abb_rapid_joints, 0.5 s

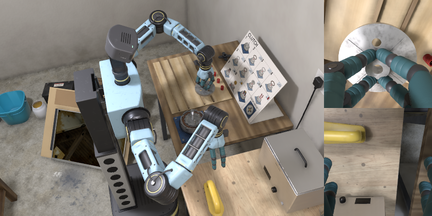R joints -6 93 33 123 -72 110 127, 340 -360 252, 0 0 -100, 0 100 0, 112, tips 19 -66 131, 19 66 131, -19 66 131, -19 -66 131. L joints 108 37 -114 100 -79 74 79, 479 144 93, 1 0 -100, 94 35 0, 0, tips 20 5 131, 19 -9 132, -19 -8 132, -19 7 132. Torso joints 702. Base. Camera 70 -996 1335, 9 64 -76, 97 -23 -8
T_ROB_R: MoveAbsJ [-5.7,93.0,32.8,123.0,-71.8,110.5,127.5], vmax, fine, tool0;
T_ROB_R: g_MoveTo 111.7;
T_ROB_R: Set_thumb [18.6,-65.9,131.1];
T_ROB_R: Set_index [18.6,65.8,131.2];
T_ROB_R: Set_middle [-18.6,65.8,131.2];
T_ROB_R: Set_ring [-18.6,-65.8,131.2];
T_ROB_L: MoveAbsJ [107.5,37.3,-114.2,100.1,-78.6,74.3,78.8], vmax, fine, tool0;
T_ROB_L: g_MoveTo 0.0;
T_ROB_L: Set_thumb [19.7,4.7,131.2];
T_ROB_L: Set_index [18.6,-9.1,131.5];
T_ROB_L: Set_middle [-18.6,-7.8,132.0];
T_ROB_L: Set_ring [-18.6,6.9,131.8];
Set_torso [702.0];
Set_base [0.0,0.0,0.0];

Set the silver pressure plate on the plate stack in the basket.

T_ROB_R: MoveAbsJ [-5.7,93.1,32.8,122.9,-71.8,110.5,127.4], vmax, fine, tool0;
T_ROB_R: Set_thumb [18.6,-65.8,131.2];
T_ROB_R: Set_index [18.6,65.7,131.2];
T_ROB_R: Set_middle [-18.6,65.7,131.2];
T_ROB_R: Set_ring [-18.6,-65.7,131.2];
T_ROB_L: MoveAbsJ [115.0,25.9,-105.2,105.9,-69.1,80.6,81.9], vmax, fine, tool0;
T_ROB_L: Set_thumb [18.4,-4.7,126.9];
T_ROB_L: Set_index [18.6,5.7,124.6];
T_ROB_L: Set_middle [-18.6,8.0,124.5];
T_ROB_L: Set_ring [-18.6,-8.5,124.3];
Set_base [0.1,0.0,0.0];
